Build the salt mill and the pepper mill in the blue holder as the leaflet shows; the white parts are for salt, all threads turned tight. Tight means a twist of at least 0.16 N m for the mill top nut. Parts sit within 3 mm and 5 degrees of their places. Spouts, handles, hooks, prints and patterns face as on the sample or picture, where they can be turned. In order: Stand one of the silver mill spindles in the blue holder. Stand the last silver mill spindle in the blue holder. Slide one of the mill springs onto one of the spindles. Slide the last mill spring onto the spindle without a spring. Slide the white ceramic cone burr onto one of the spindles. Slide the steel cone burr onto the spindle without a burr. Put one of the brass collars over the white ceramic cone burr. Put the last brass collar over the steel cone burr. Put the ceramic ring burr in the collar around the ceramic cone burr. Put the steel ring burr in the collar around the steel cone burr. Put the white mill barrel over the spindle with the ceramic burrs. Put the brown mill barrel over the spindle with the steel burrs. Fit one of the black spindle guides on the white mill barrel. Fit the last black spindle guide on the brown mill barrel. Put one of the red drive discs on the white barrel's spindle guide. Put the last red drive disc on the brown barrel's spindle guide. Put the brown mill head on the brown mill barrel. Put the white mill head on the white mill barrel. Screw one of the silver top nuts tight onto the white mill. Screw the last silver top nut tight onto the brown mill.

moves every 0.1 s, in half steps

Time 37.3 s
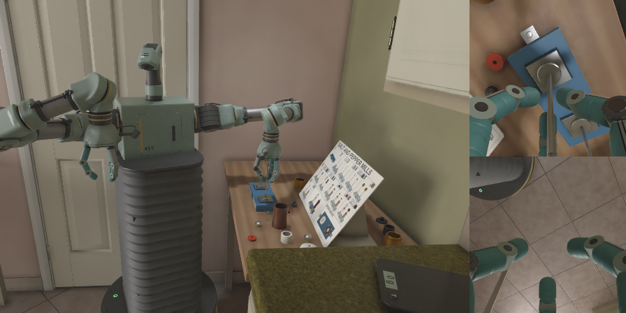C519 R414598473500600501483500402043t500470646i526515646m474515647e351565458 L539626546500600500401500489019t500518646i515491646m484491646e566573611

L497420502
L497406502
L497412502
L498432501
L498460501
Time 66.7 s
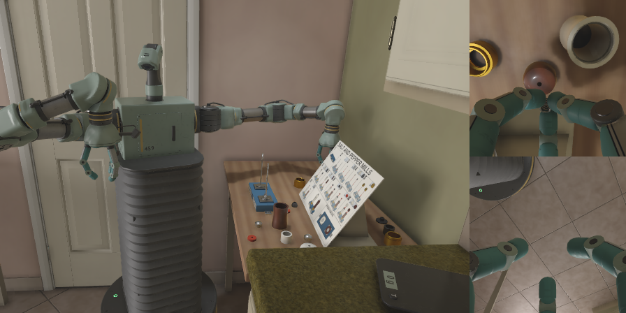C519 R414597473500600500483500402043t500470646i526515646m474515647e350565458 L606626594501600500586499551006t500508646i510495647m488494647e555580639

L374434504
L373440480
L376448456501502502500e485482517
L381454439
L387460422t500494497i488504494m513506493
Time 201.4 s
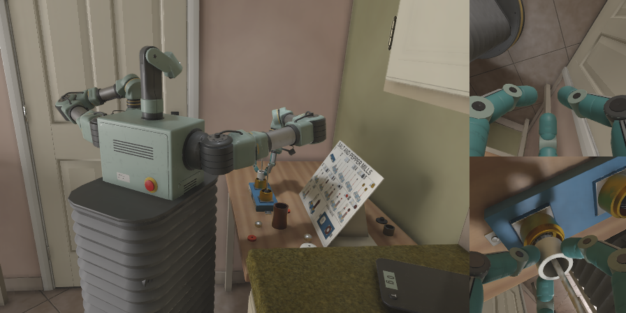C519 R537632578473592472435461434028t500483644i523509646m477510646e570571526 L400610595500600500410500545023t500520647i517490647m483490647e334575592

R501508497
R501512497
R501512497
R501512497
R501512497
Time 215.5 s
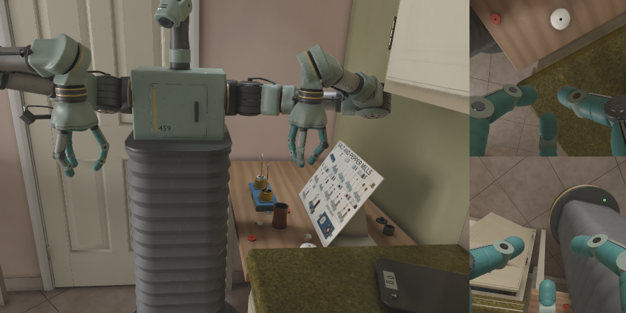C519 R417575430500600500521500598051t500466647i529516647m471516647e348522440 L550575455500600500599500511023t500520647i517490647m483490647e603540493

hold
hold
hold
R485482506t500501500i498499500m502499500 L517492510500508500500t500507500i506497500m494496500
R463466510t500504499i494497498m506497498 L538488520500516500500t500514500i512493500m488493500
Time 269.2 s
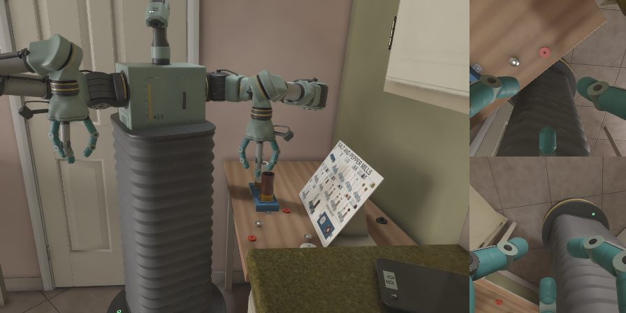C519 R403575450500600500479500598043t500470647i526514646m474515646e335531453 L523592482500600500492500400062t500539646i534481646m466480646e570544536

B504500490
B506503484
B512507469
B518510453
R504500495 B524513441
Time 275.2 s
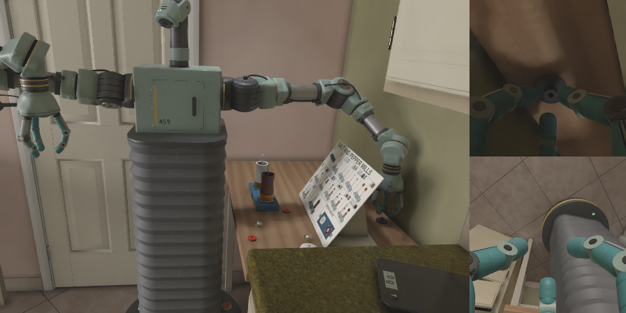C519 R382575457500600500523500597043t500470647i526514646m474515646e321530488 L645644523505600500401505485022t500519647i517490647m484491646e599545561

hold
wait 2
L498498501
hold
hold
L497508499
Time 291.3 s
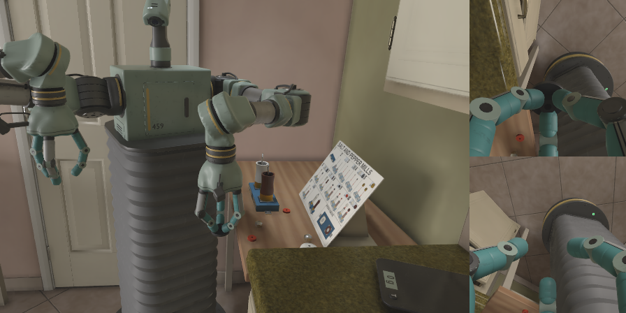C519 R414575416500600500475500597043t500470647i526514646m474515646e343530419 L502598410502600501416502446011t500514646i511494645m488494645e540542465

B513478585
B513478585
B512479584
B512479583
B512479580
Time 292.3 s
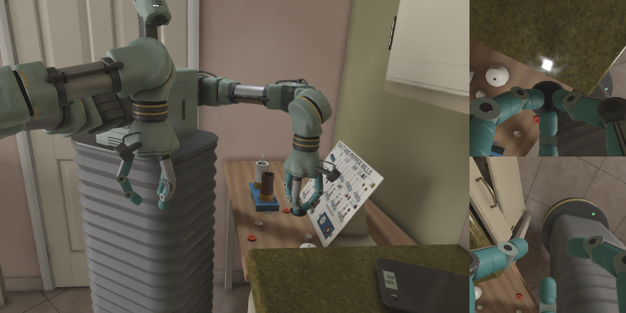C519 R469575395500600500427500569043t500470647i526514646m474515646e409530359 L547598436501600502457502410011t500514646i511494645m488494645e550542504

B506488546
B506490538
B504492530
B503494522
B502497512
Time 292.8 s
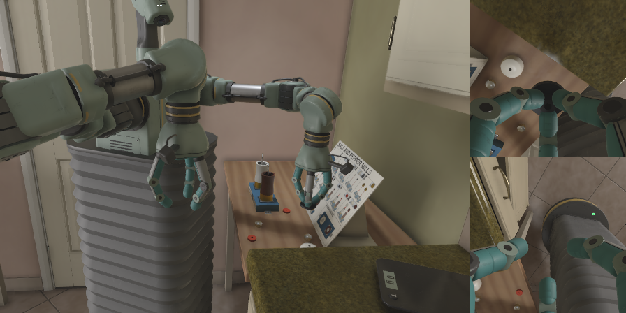C519 R482575394500600500420500560043t500470647i526514646m474515646e428530351 L554598445501600502468502405011t500514646i511494645m488494645e549542514

B501499505
B500500506
B500500515
B500499524
B500499533
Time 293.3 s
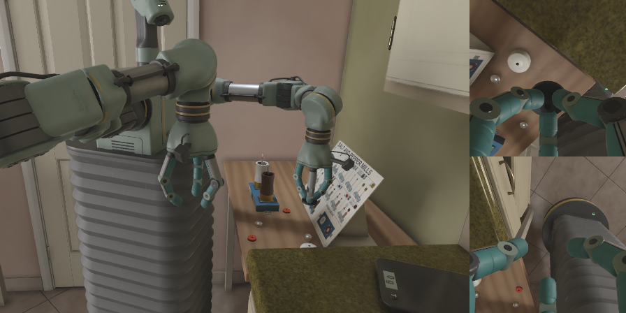C519 R487575397500600500417500555043t500470647i526514646m474515646e435530351 L557597451501600502473502404011t500514646i511494645m488494645e549542518

B500499541
B500499549
B500498556
B500498563
B500498569
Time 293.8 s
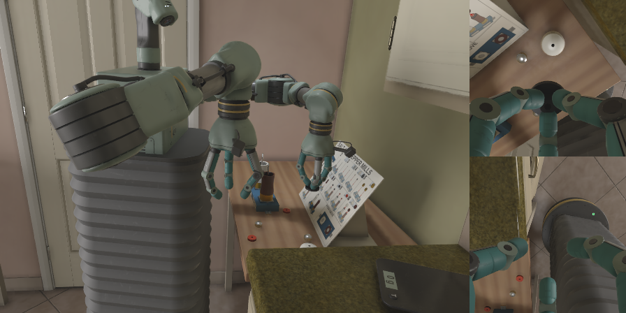C519 R506575408500600500407500538043t500470647i526514646m474515646e462530352 L563598475500600502493502400011t500514646i511494645m488494645e542542538

B500498574
B500498578
B500498581
B500498583
B500498585
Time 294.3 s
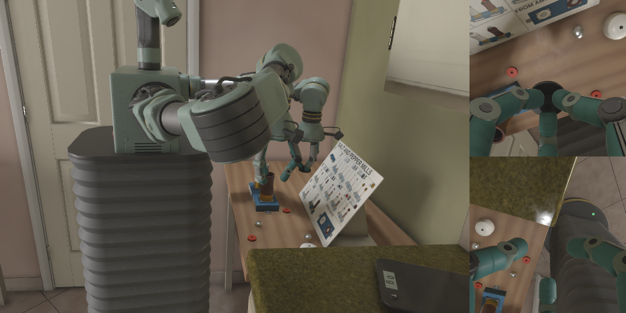C519 R528575431500600500400500509043t500470647i526514646m474515646e501530364 L564598511499600502522502403011t500514646i512494645m488494645e526542565

B500498585
B500498584
B500498582
B500498580
B500498577
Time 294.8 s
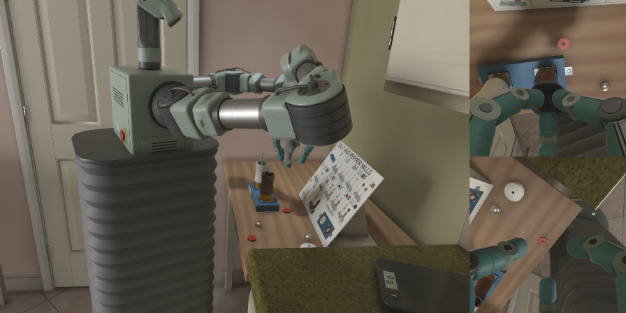C519 R543575460500600500402500479043t500470647i526514646m474515646e538530389 L553598547499600502550502414011t500514646i511494645m488494645e500542588

B500498572
B500498566
B500498560
B500499553
B500499546
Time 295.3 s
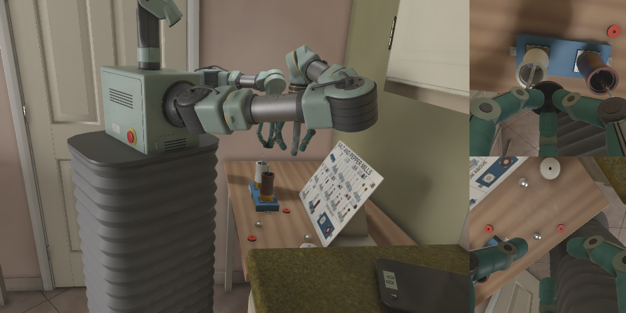C519 R548575484500600500409500458043t500470647i526514646m474515646e560530415 L538598571498600502568502427011t500514646i511494645m488494645e477542599

B500499538
B500499530
B500500520
B500500511
hold
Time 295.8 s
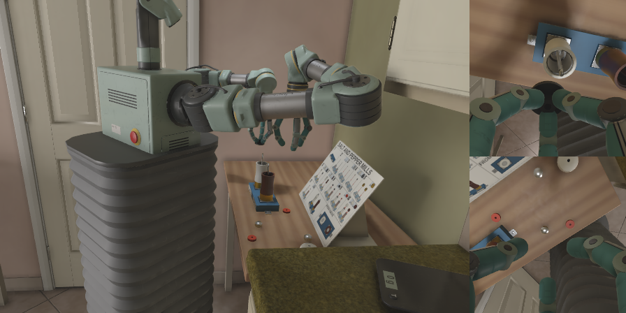C519 R549575493500600500413500450043t500470647i526514646m474515646e567530427 L532598579498600501574502433011t500514646i511494645m488494645e466542602

hold
hold
hold
hold
L493508490500496500500
L490520478500494500500
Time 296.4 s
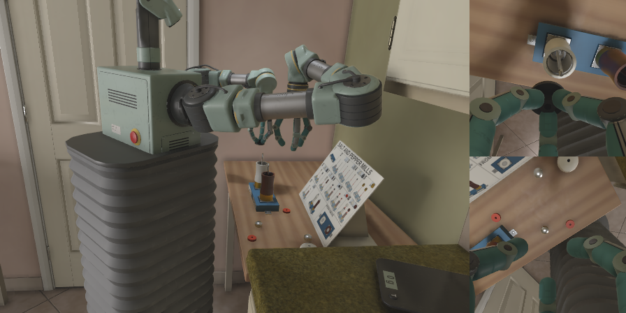C519 R549575493500600500413500450043t500470647i526514646m474515646e567530427 L532598579498600502574502433011t500514646i512494645m488494645e466542602

L489530469500492500500
L490532471
L491524480500496500500
L493514490
hold
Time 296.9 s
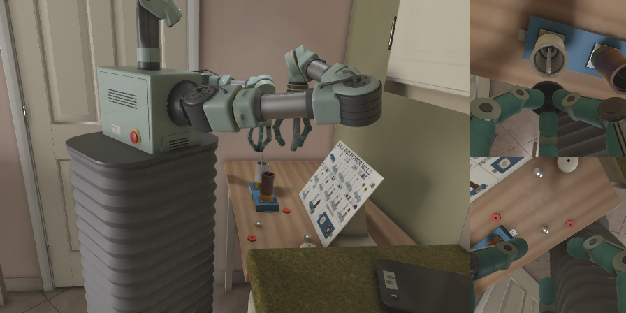C519 R549575493500600500413500450043t500470647i526514646m474515646e567530427 L530603574498600502577503436011t500514646i511494645m488494645e467547602

hold
hold
hold
L500498500
L504498502
L507498503
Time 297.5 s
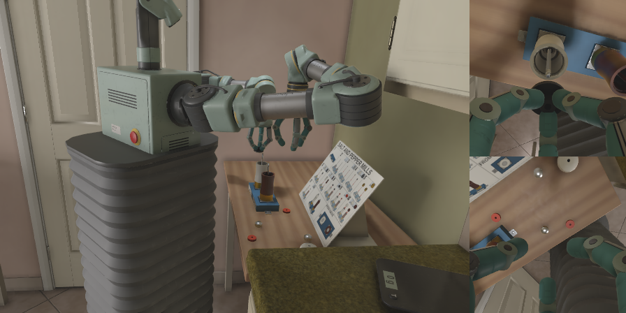C519 R549575493500600500413500450043t500470647i526514646m474515646e567530427 L531604574498600501577503436011t500514646i511494645m488494645e467547602

L509498503
L509500503
L511500505
L511500505
L511502505
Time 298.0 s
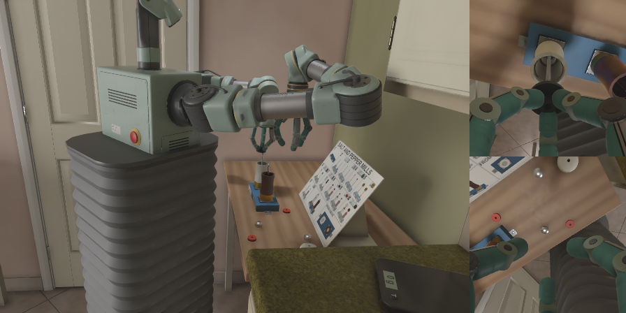C519 R549575493500600500413500450043t500470647i526514646m474515646e567530427 L534604575498600501577503436011t500514646i512494645m488494645e469547600

L509502503
L507504503
L504506502
L501510502
L498512501
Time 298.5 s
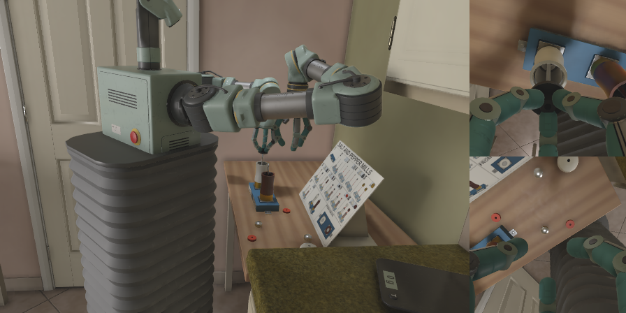C519 R549575493500600500413500450043t500470647i526514646m474515646e567530427 L536606576498600501577503436011t500514646i512494645m488494645e470547599

L497512499
L497512499
L497512499
L497512499
L496512501
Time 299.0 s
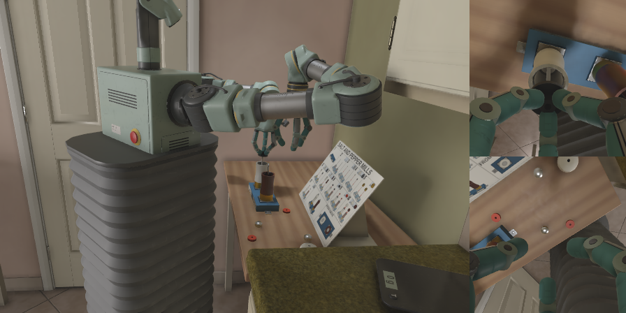C519 R549575493500600500413500450043t500470647i526514646m474515646e567530427 L536609576498600501577503436011t500514646i511494645m488494645e470549599

L496512501
L496512501
L497512499
L497512499
L496512498
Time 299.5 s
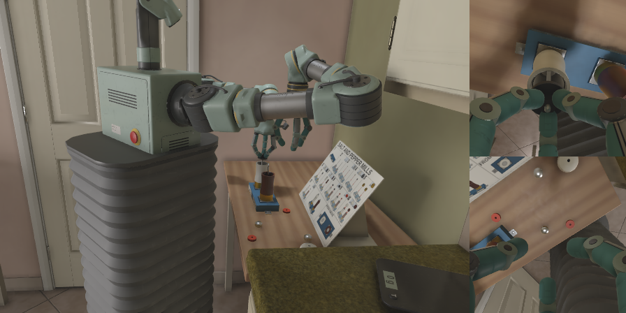C519 R549575493500600500413500450043t500470647i526514646m474515646e567530427 L536612576498600501577503436011t500514646i512494645m488494645e470551599

L496510498
L497510499
L497512499
L497512499
L497512499
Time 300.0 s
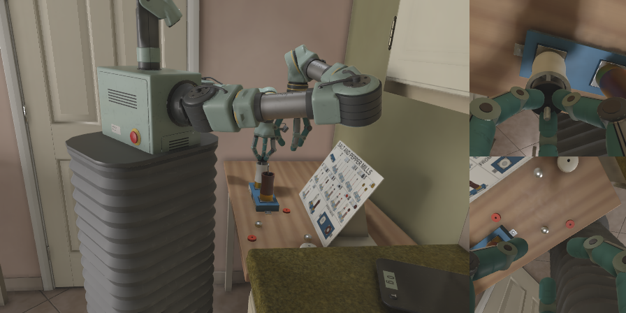C519 R549575493500600500413500450043t500470647i526514646m474515646e567530427 L536615576498600501577503436011t500514646i512494645m488494645e470553598

L497512499
L496512501
L496512501
L496512501
L497512499
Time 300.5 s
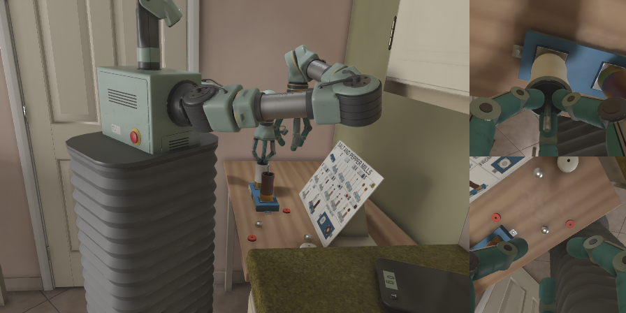C519 R549575493500600500413500450043t500470647i526514646m474515646e567530427 L536618576498600501577503436011t500514646i512494645m488494645e470555598

L497512499
L497510499
L497498499
hold
hold
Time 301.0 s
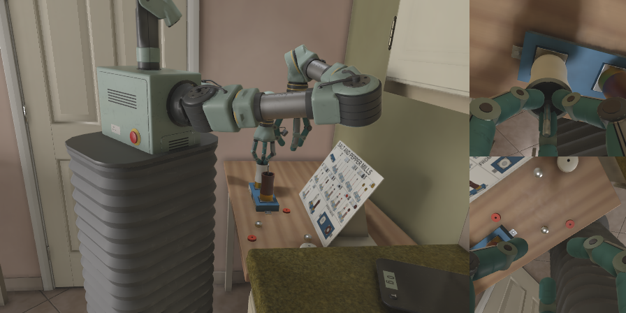C519 R549575493500600500413500450043t500470647i526514646m474515646e567530427 L536619576498600501577502436011t500513646i512494645m488493645e470556598

hold
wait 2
Rt500501500i499500500 Li490503496
Rt500510500i492496500m508496500 Lt500498499i495501498m506502497
Rt500503499i497499499m503498499 Lt500501500i500500499m499500500
Rt500506498i493496497m508495497 Lt500502500i501499500m499499500
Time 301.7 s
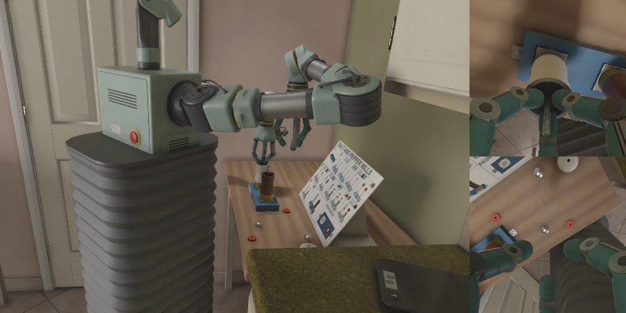C519 R549575493500600500413500450033t500476647i521512646m478513646e567530427 L536619576498600501577503436012t500514646i512494646m487493645e470556598

Rt500505500i496498500m504498500 Lt500503500i502499500m498499500
Rt500503501i498499501m502499501
Rt500503501i499499502m501500502
Rt500501500i499499500m501499500 L494496499m501500500
Rt500505498i494496498m506496498
Rt500502499i498499499m502499499
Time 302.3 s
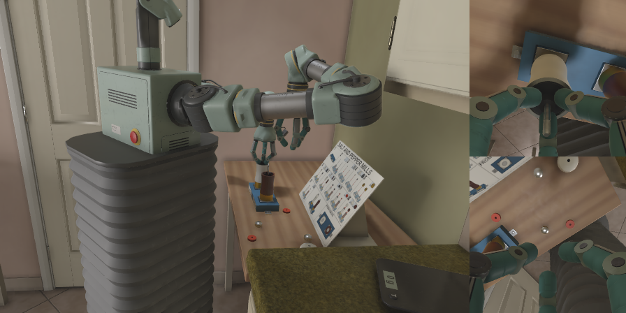C519 R549575493500600500413500450023t500481646i517510646m483510646e567530427 L536619576498600501577503436016t500516645i514493646m486492645e470556598

Rt500504499i495497498m505497498
R509504492500494500500t500498501i502501501m499501501 L497482499
R528514481502486499500 L497458499t500501500i501499500m499499500
R553530464502474499500 L497436499t500502501i501499501m498499501
R570544447501462497500 L494426499i502498501
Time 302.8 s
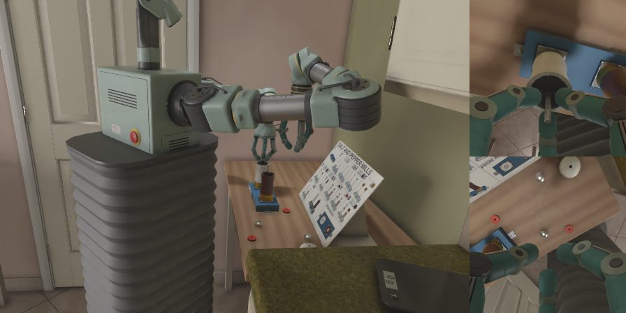C519 R553577491500600501417501445021t500481646i516509646m484509646e566533423 L536614576498600501577502436017t500517646i515492646m486492646e470552599

R581558430501456497500 L476426504m498499501
R582566422502452496500 L449432511
R582570418502452496500 L417436520
R581570416501450497500 L390440527499500498500
R581572413501450497500 L373442531e403474574
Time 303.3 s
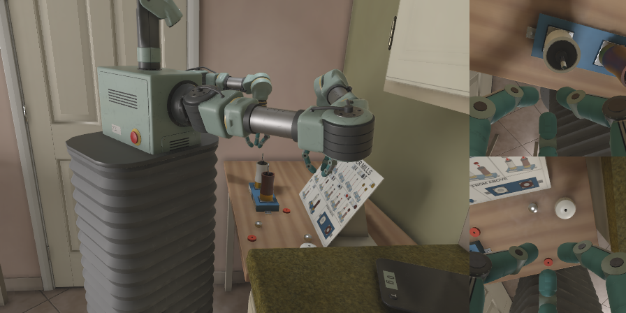C519 R570591475501600502438502421022t500481646i517510646m484509646e556544407 L525601578499600502577502436021t500518646i516491646m484491646e461544607

R584572414501450497500 L367448532e399482569
R588572416501450497500e461530461 L364450532
R590572419502450496500e476518475 L364452532
R594570429503450498500e489514491 L364454532
R598566438503450498500 L364456532
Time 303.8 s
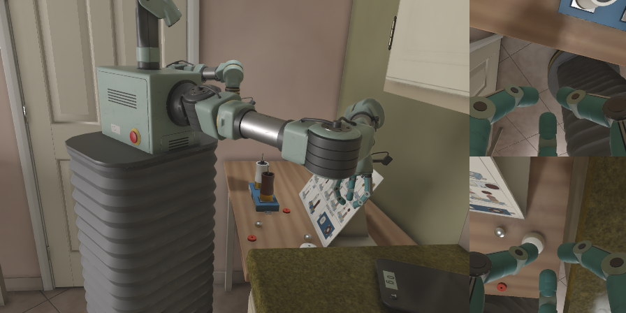C519 R588606459501600504469504405022t500481646i517510646m484509646e549550398 L498591585499600501577501436021t500518646i516491646m484491646e439540620

R602558455502450499500 L364456532
R603552471501450497500 L362458531498500501500
R601548489501450497500 L360460533497500499500
R597544507502450496500 L361460534
R589546524503450498500 L360462533
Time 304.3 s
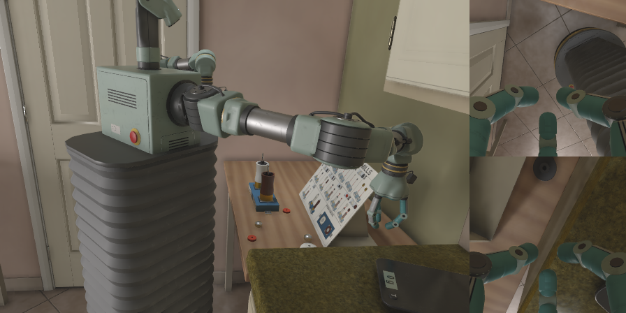C519 R610618454499600505504505400022t500481646i517510646m484509646e556547406 L471583592500600501577500436021t500518646i516491646m484491646e411535626

R580548540502450499500 L362462531
R565558550501454497500 L362466531
R550570556501456497500 L362466531500500500500
R532580551501464497500 L363470530
R520584540501472497500 L367474528
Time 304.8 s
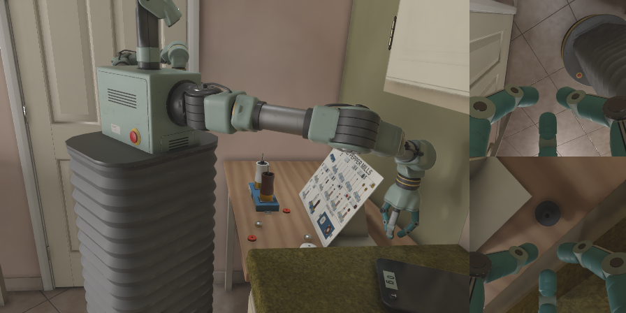C519 R623631463497600505535506407022t500481646i517510646m484509646e568547425 L444576598500600500577500436021t500518646i516491646m484491646e379532623

R508582526499482498500 L384484526
R503576515 L407494520
R500556507 L439500513
R499532503502498499500
R498512501
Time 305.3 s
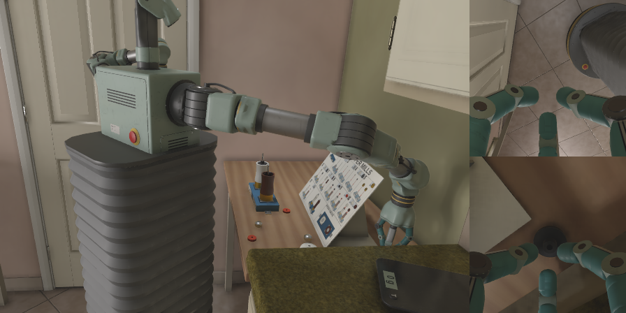C519 R624645466497600504543505410022t500481646i517510646m484509646e571553434 L426574602500600500577500436021t500518646i516491646m484491646e359535615

hold
R497498499
hold
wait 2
R496496501
R496494501
